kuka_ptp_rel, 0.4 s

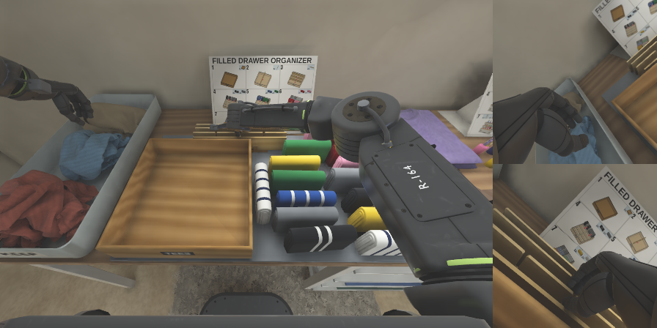R joints 92 3 -115 65 52 -53 85, 671 33 85, 16 0 -99, 99 0 16, 12, tips 12 27 105, 18 52 105, 3 52 105, -10 52 102, -23 54 92. L joints 106 80 -92 101 82 -69 23, 522 416 260, 0 0 -100, -100 1 0, 18, tips 13 -24 104, 18 -54 105, 3 -55 105, -10 -55 102, -23 -57 92. Torso joints 681. Base. Head 0 50. Camera 131 2 551, 64 0 -77, 0 -100 0

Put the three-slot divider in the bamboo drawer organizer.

R: PTP_REL {A1 -0.05, A2 0.05, A3 -0.09, A4 0.25, A5 -0.20, A6 -0.04, A7 0.30}
R: GRIP(6.3)
R: SET_thumb({thumb_x 0.3, thumb_y 4.9, thumb_z 0.4})
R: SET_index({index_x 0.0, index_y -4.4, index_z 0.7})
R: SET_middle({middle_x 0.0, middle_y -5.4, middle_z 0.5})
R: SET_ring({ring_x 0.0, ring_y -5.9, ring_z 0.0})
R: SET_little({little_x -0.1, little_y -5.9, little_z 0.0})
L: PTP_REL {A1 0.04, A2 -0.03, A3 0.02, A4 -0.05, A5 0.03, A6 -0.06, A7 -0.02}
L: GRIP(17.9)
